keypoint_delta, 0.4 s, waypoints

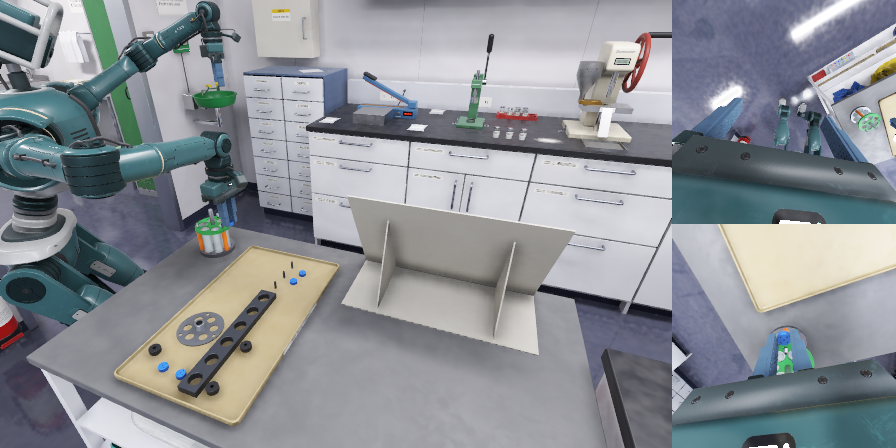R -296 473 875, 1 100 0, -45 1 -89, 18. L -415 188 1381, 0 100 0, 38 0 -92, 110. Base. Camera 592, -1 49 87, 100 2 0

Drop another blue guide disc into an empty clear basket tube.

R450496518497501497502500504 B500500500
